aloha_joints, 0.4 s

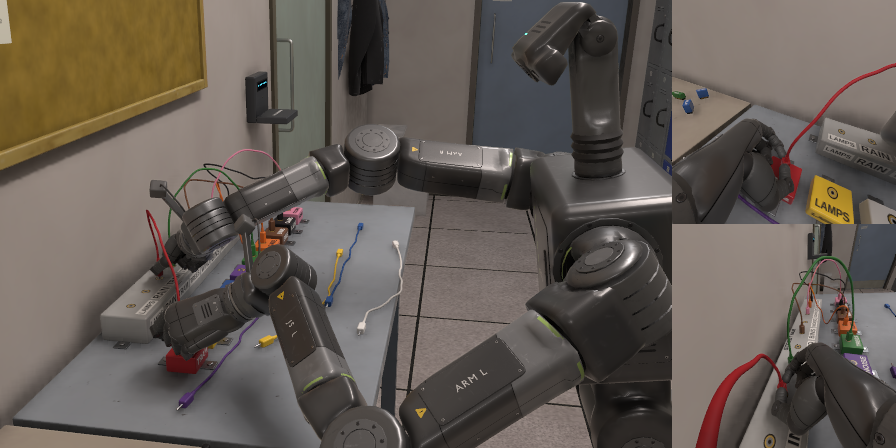R joints 107 2 -119 48 -121 82 -21, 758 -147 886, 68 -4 -73, -2 -100 3, 3, tips 19 33 107, 19 56 108, 7 45 63, -10 43 56, -22 42 51. L joints 65 24 -56 101 15 -80 110, 641 61 866, 45 -51 -74, -77 -63 -3, 2, tips 16 -34 107, 19 -56 109, 7 -45 63, -10 -43 56, -22 -41 51. Torso joints 183. Base. Camera 260 973 1376, 14 -94 -32, -99 -15 1
[1.139, 0.427, -0.969, 1.767, 0.260, -1.398, 1.916, 0.02, 0.016, -0.034, 0.107, 0.019, -0.056, 0.109, 0.007, -0.045, 0.063, -0.010, -0.043, 0.056, -0.022, -0.041, 0.051, 1.867, 0.027, -2.083, 0.841, -2.104, 1.428, -0.361, 0.03, 0.019, 0.033, 0.107, 0.019, 0.056, 0.108, 0.007, 0.045, 0.063, -0.010, 0.043, 0.056, -0.022, 0.042, 0.051, 0.183, 0.000, 0.000, 0.000]

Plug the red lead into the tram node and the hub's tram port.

[1.141, 0.424, -0.969, 1.760, 0.263, -1.400, 1.912, 0.00, 0.017, -0.040, 0.104, 0.020, -0.049, 0.104, 0.007, -0.045, 0.063, -0.010, -0.043, 0.055, -0.021, -0.041, 0.052, 1.864, 0.023, -2.082, 0.828, -2.099, 1.425, -0.372, 0.00, 0.019, 0.040, 0.105, 0.020, 0.049, 0.103, 0.007, 0.045, 0.063, -0.010, 0.044, 0.056, -0.022, 0.042, 0.051, 0.182, 0.000, 0.000, 0.000]
